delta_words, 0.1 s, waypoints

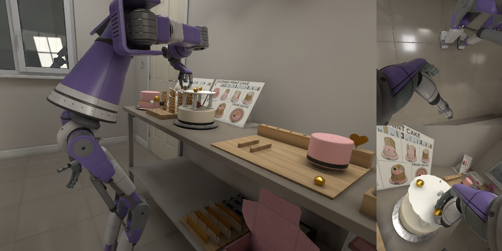R -16 64 1195, 0 100 0, 91 0 -42, 16, tips 14 31 124, 24 63 125, 6 62 125, -10 43 56. L -600 545 941, -22 40 -89, -25 -90 -35, 96, tips 15 12 123, 21 -106 124, 4 -106 125, -13 -107 122. Base. Camera 1079, 1 24 97, 100 -6 0

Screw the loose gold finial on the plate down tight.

R right 0 cw 23 close 15t503520493i499494498m500491496r500499501 L away 1 tipaway 0 B500500500
